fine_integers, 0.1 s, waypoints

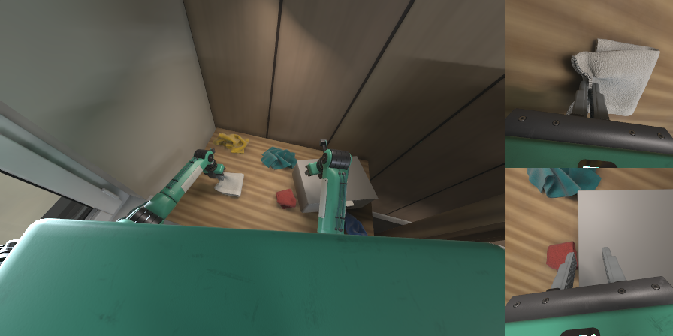R 534 -252 1030, 33 7 -94, 30 -95 4, 40. L 571 208 850, -3 -24 -97, -13 -96 24, 5. Base. Head 3 58. Camera 124 4 1702, 53 3 -85, 5 -100 0
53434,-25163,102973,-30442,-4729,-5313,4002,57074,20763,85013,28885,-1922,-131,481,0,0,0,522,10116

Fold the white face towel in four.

53490,-25231,102946,-30432,-4724,-5313,4002,57100,20259,86012,28873,-1912,-166,0,-3,-1,0,495,10111
